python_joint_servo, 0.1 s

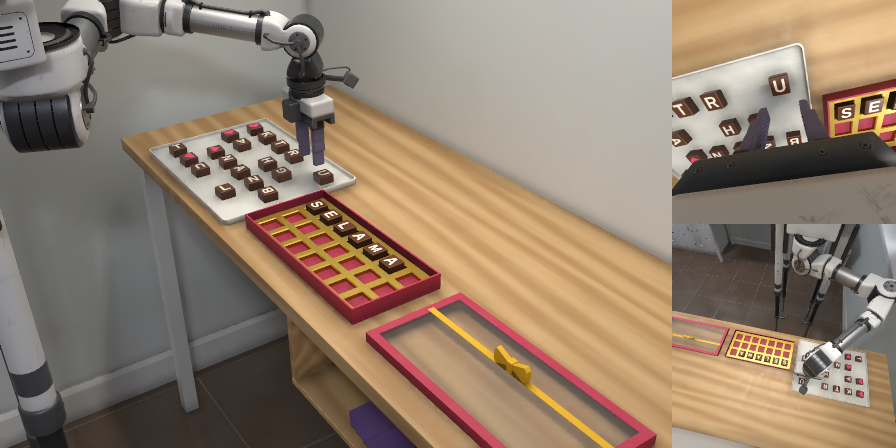R joints -67 98 97 108 -95 -80 -41, 707 110 69, 0 -1 -100, 1 -100 1, 42. Torso joints 602. Base. Camera 62 -1114 706, 43 76 -50, 86 -51 -4
arm.servo_j([-1.169, 1.704, 1.695, 1.887, -1.665, -1.403, -0.712])
arm.gripper.move(0.042)
torso.move(0.602)
base.move(0.000, 0.000, 0.000)

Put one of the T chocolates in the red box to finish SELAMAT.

arm.servo_j([-1.241, 1.694, 1.698, 1.793, -1.659, -1.411, -0.549])
